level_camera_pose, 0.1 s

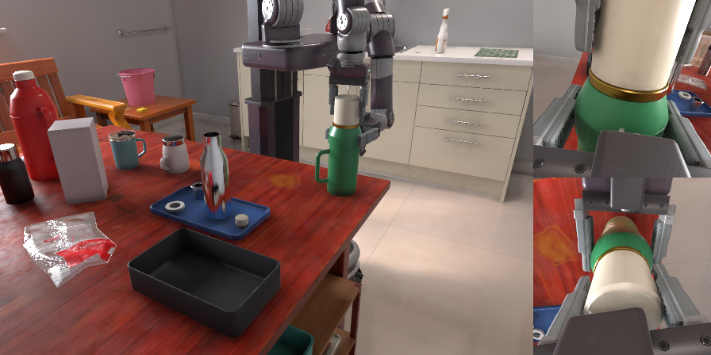R 209 273 1022, 0 100 1, 89 1 -46, 68. L 205 345 1018, -66 0 -75, -75 0 66, 90. Base. Camera 1252, -1 41 91, 100 3 0
R552568506500600501589501454068 L551586505434500425425500566090 B500500500

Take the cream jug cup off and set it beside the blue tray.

R552567506500600501589501454057 L551587504435500424424500565079
